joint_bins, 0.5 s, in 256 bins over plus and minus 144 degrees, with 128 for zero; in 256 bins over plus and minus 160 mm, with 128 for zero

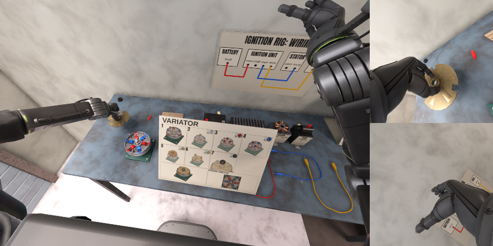R joints 50 41 -24 135 5 -74 140, 540 -181 588, 77 61 17, 61 -79 4, 81, tips 13 -10 103, 18 89 104, 3 90 105, -11 90 102, -24 88 86. L joints 78 64 -108 89 38 -38 74, 572 407 109, 6 3 -100, -96 -27 -7, 13, tips 12 -21 104, 15 -57 105, 6 -37 55, -8 -33 50, -18 -33 45. Torso joints 860. Base. Camera 129 10 673, 62 7 -78, 12 -99 0

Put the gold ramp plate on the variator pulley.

128 128 128 128 128 128 128 255 128 128 128 128 128 128 128 128 128 128 128 128 128 128 128 136 135 123 140 147 137 89 0 129 127 128 128 128 128 128 127 126 128 127 127 128 127 128 128 128 128 128
